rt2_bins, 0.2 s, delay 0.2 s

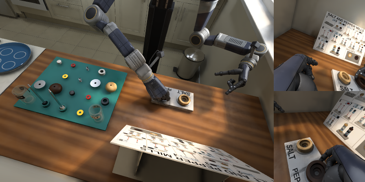R 506 124 888, -33 33 -88, 71 70 0, 38, tips 16 10 125, 15 82 126, 6 44 68, -9 41 62, -21 40 55. L 403 391 951, 30 -81 -50, -94 -34 0, 72, tips 15 12 123, 15 -106 124, 6 -44 74, -10 -40 66, -22 -39 59. Base. Camera 928 48 1463, -57 -8 -82, -24 97 7

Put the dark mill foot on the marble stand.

0 128 128 128 128 128 128 125 128 127 128 128 133 128 128 128 131 128 128 129 127 127 129 128 128 128 128 128 128 64 128 128 128 128 128 128 128 128 128 128 128 128 128 128 128 128 128 128
